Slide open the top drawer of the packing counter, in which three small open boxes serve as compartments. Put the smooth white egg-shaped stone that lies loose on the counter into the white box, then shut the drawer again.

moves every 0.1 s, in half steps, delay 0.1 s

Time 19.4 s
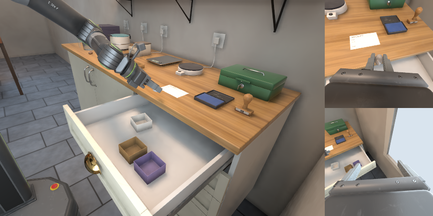C530 R448507268581558512518495402110e359527289 L494572402572562531540499408023e414531447

L442556498499492503500
L451566498
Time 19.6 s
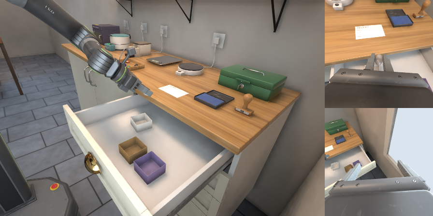C530 R448507268581558512518495402110e359527289 L488576402570563533543499410023e411534446

L456572499501496502500
L461570499
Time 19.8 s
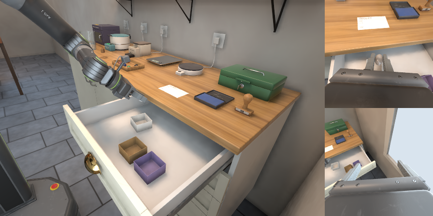C530 R449507268581558512518495402110e359527289 L482585402569564534545500411023e399543441

L470556499498498501500
L478540501
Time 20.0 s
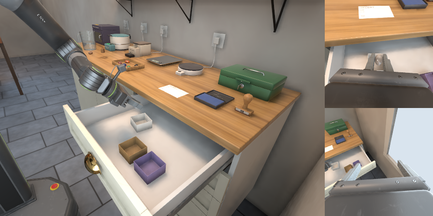C530 R449507268581558512518495402110e359527289 L479591401568564535546500411023e396545439

L488520500
L496504500
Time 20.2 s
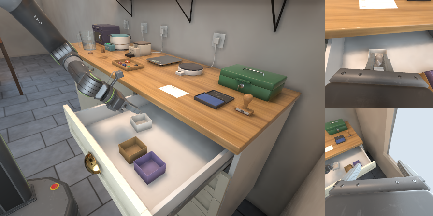C530 R448507268581558512518495402110e359527289 L476596402568564535546500411023e392547437

hold
hold
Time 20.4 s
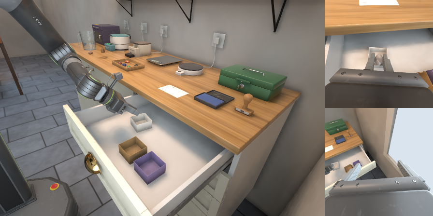C530 R449507268581558512518495402110e359527289 L476597402568564535546500411023e391548437

L508518507500496500500
L519540514500494500500
